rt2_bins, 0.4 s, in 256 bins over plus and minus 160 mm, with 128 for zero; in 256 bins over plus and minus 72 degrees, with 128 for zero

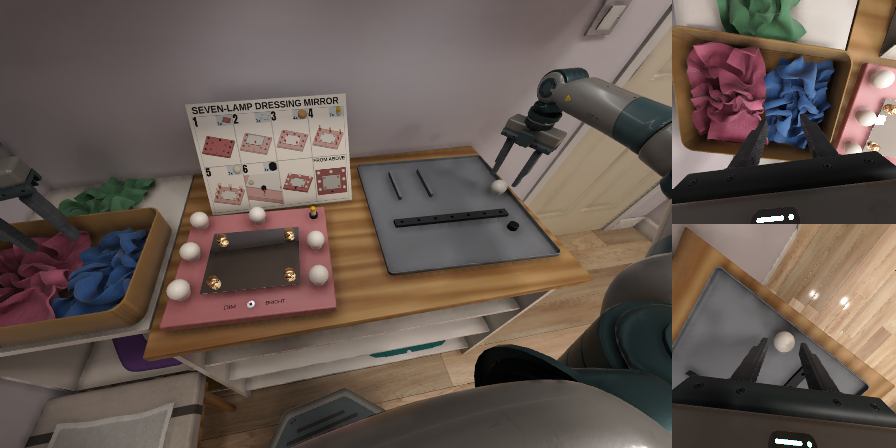R 549 -716 69, 0 0 -100, -95 -32 0, 58. L 611 411 156, 0 0 -100, 12 -99 0, 60. Base. Head -19 49. Camera 128 -26 568, 62 -21 -76, -33 -95 0

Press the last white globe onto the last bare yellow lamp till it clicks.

0 127 128 119 128 128 128 139 128 128 128 128 128 128 136 128 128 128 128 128
